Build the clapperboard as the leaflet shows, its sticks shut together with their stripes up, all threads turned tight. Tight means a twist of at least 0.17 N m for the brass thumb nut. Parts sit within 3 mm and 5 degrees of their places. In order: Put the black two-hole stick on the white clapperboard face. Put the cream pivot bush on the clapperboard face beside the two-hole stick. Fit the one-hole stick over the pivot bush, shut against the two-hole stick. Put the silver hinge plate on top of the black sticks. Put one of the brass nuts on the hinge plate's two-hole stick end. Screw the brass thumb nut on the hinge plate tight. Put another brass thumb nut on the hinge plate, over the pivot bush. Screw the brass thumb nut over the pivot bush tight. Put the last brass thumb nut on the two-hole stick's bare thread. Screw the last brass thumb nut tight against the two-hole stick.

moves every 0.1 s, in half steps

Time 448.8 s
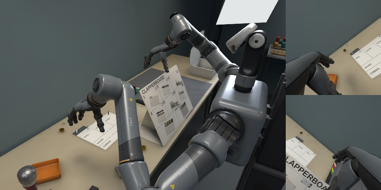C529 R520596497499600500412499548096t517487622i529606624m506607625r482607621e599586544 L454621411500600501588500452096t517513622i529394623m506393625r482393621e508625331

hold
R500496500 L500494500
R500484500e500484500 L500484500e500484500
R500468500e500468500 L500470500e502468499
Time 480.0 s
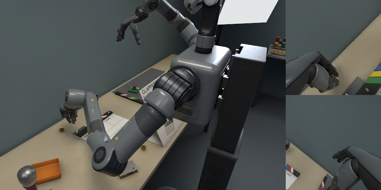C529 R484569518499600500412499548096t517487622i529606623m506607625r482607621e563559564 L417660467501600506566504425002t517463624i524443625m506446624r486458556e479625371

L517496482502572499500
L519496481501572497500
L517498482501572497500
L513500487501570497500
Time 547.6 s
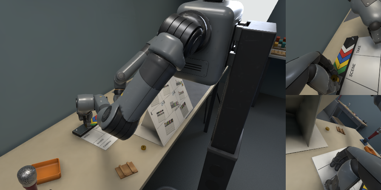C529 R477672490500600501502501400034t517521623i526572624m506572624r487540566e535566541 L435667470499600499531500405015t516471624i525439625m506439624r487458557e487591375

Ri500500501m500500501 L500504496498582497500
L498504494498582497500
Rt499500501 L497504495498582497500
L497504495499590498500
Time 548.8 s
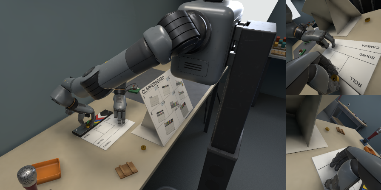C529 R477672490500600500502500400034t517522624i526572625m506572625r487540566e535566541 L435667469500600500418500442015t516470624i525439625m506439624r486457557e466575404

Ri500500499m500500499 L496498498500494500500t501496499i500503499m500502499
L496496498498484501500t500501500i500499500m500499500
Rt500499499 L497496499498472501500t500501500i500499500
L497496499500454500500t500502500i500499500m500499500
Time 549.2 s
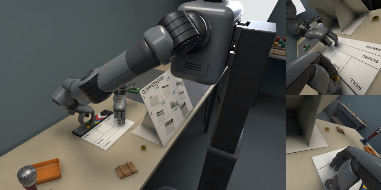C529 R477672491500600501502501400033t517522623i526572624m506572624r487540566e535566541 L435667469500600500428499430020t516472624i525436626m506436625r486457557e466575399

L498496501500436500500t500503500i500499499m500499499
Ri500500501 L497498499500420500500t500505500i501494499m500496499r500501502
Rt499499501 L497502499500410500500t500507500i501490499m500491499r500501505
L499502503500412500500t501505500i501490499m500491499r500502506e534516429
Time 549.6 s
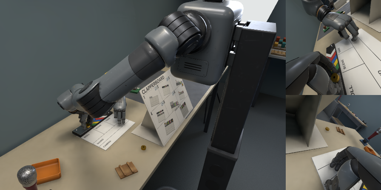C529 R477672490500600500502500400034t517521623i526571625m506572624r487540566e535567541 L434667468500600498479498402032t516478624i526429625m506429624r487458560e469577382

L503502505501414502500t501502500i500496500m500494500r500502506
Rt499500501i500502501m500500501 L503500508501416502500i500501500m500499500r500501505e566550459
L504498510504418502500m500502500e589572480
Ri500503500 L500498507504416502500r500500502e605580502
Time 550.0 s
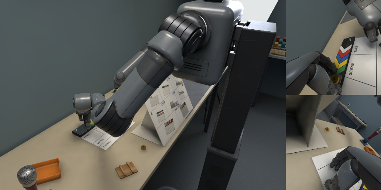C529 R477672490500600500502500400033t517522624i526571625m506572625r487540566e535566541 L435667469500600499539499408035t517479624i526428625m506427624r487460566e482587374

Rt499500500 L496500505502408503500
L495500503499400503500r500500501
Ri500501500 L497500502499394503500
L497500502499392503500e573536582
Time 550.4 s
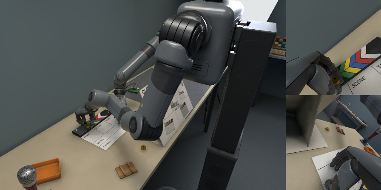C529 R477672490500600500502500400034t517521624i526573625m506572625r487540566e535566541 L435667469501600499591499458034t517479624i526428625m506428624r487460567e506602385

L499502503499392503500e514510567
Ri500499500m500501500 L495502503499392503500e468494558
L493502500499408503500e456486554
L496502500499430503500e459486544
